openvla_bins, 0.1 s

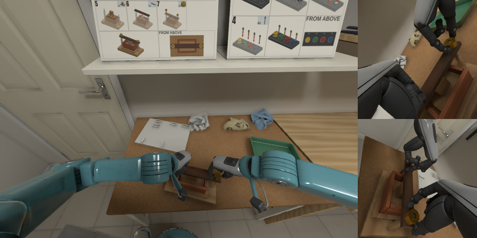R 152 221 466, 0 73 69, -74 -46 49, 11, tips -2 28 125, 32 63 126, 6 44 69. L 15 209 489, 1 73 68, -56 57 -60, 0, tips 21 -43 80, 18 -43 123, 6 -44 75. Base. Head 11 43. Camera 626, 0 -73 -68

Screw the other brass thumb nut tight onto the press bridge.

128 128 128 128 128 128 0 131 132 128 126 124 127 128 128 128 128 128 128 128 128 128 0 128 128 128 127 125 128 128 128 128 128 128 128 128 128
